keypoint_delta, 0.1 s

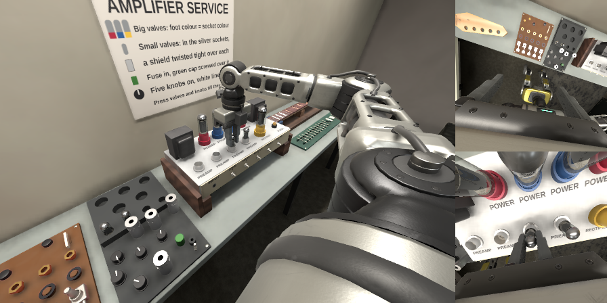R 16 332 487, 0 100 0, 74 0 67, 21. L -351 -82 22, 0 100 0, 67 0 74, 110. Base. Head -48 38. Camera 496, 0 61 79, 100 0 0

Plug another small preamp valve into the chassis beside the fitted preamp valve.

R500498501493500493507500507 L500500500 B500500500
